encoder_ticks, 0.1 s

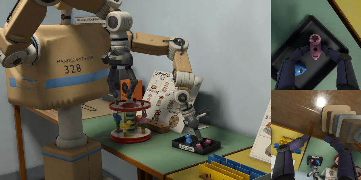R joints 136 6 -119 99 -59 40 5, 370 -108 1111, 0 0 -100, -100 4 0, 37, tips 0 -27 145, 0 27 146. L joints 82 41 -121 95 -54 -32 -91, 422 373 803, 31 22 -93, 58 -81 0, 25, tips 0 20 146, 0 -21 146. Torso joints 549. Base. Camera 1138 -1079 1356, -58 79 -18, 81 59 -3
3592,2116,691,3172,1373,2508,2100,37,0,-27,145,0,27,146,2979,2513,677,3133,1438,1683,1009,25,0,20,146,0,-21,146,549,0,0,2048

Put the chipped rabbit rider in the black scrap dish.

3592,2116,691,3171,1373,2509,2100,38,0,-27,146,0,28,146,2978,2513,676,3131,1439,1684,1008,32,0,25,146,0,-26,146,549,0,0,2048
